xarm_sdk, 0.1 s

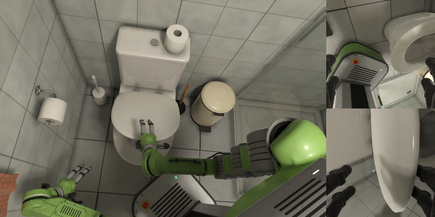R 422 -64 740, 60 -36 -71, -52 50 -69, 83, tips 18 -50 147, 18 49 147, -18 50 147, -18 -49 147. L 419 288 704, -1 -42 -91, 55 -76 34, 126, tips 18 74 147, 18 -74 147, -18 -74 147, -18 74 147. Camera 239 147 1762, 19 -32 -93, -65 -75 12
right.set_servo_cartesian([422.2, -63.9, 739.5, -136.0, 6.6, -127.5])
right.set_gripper_position(560)
right.move_thumb(18.4, -49.7, 146.6)
right.move_index(18.4, 49.4, 146.8)
right.move_middle(-18.4, 49.6, 146.6)
right.move_ring(-18.4, -48.7, 146.9)
left.set_servo_cartesian([419.0, 288.4, 703.7, 159.6, 13.9, 30.9])
left.set_gripper_position(850)
left.move_thumb(18.4, 74.0, 146.6)
left.move_index(18.4, -74.1, 146.5)
left.move_middle(-18.4, -74.1, 146.5)
left.move_ring(-18.4, 74.1, 146.5)

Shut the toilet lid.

right.set_servo_cartesian([405.6, -39.8, 767.1, -135.5, 6.7, -126.0])
right.set_gripper_position(820)
right.move_thumb(18.4, -67.7, 146.6)
right.move_index(18.4, 75.4, 143.8)
right.move_middle(-18.4, 73.6, 144.6)
right.move_ring(-18.4, -66.7, 146.9)
left.set_servo_cartesian([418.9, 288.6, 703.6, 159.6, 13.9, 30.9])
